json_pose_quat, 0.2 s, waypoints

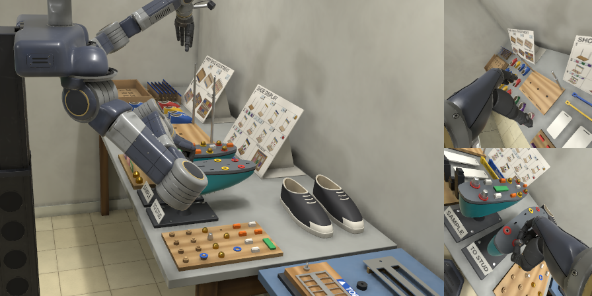R 350 -31 153, 5 3 -100, 89 45 5, 5, tips 18 32 106, 19 60 108, 7 45 63, -10 42 56, -22 42 51. L 539 559 429, -1 0 -100, -34 -94 0, 96, tips 15 12 123, 21 -106 124, 4 -106 125, -13 -107 122, -28 -104 102. Base. Camera -42 -1451 753, 33 88 -33, 94 -33 6
{"right": {"position": [0.350, -0.031, 0.153], "rotation": [0.013, 0.525, 0.851, 0.024], "gripper": 0.005, "thumb": [0.018, 0.032, 0.106], "index": [0.019, 0.060, 0.108], "middle": [0.007, 0.045, 0.063], "ring": [-0.010, 0.042, 0.056], "little": [-0.022, 0.042, 0.051]}, "left": {"position": [0.539, 0.559, 0.429], "rotation": [0.002, 0.985, -0.175, -0.002], "gripper": 0.096, "thumb": [0.015, 0.012, 0.123], "index": [0.021, -0.106, 0.124], "middle": [0.004, -0.106, 0.125], "ring": [-0.013, -0.107, 0.122], "little": [-0.028, -0.104, 0.102]}, "base": [0.000, 0.000, 0.000]}

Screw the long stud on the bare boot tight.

{"right": {"position": [0.351, -0.030, 0.152], "rotation": [0.010, 0.389, 0.921, 0.025], "gripper": 0.009, "thumb": [0.018, 0.029, 0.107], "index": [0.019, 0.063, 0.108], "little": [-0.021, 0.041, 0.052]}, "left": {"rotation": [0.002, 0.984, -0.176, -0.002]}}
